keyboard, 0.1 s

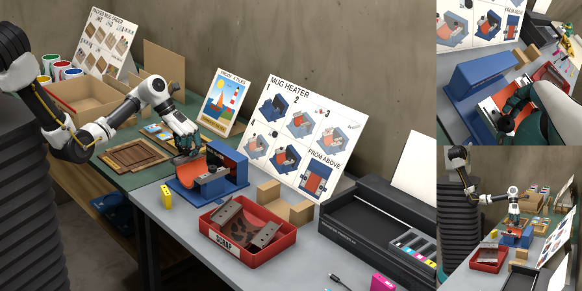R -100 845 1518, -1 100 0, 89 0 -46, 28, tips 15 25 124, 23 69 125, 6 69 124, -10 40 65, -22 39 59. Base. Camera 952, 0 48 88, 100 0 0

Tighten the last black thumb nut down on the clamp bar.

> s1 q12 x9
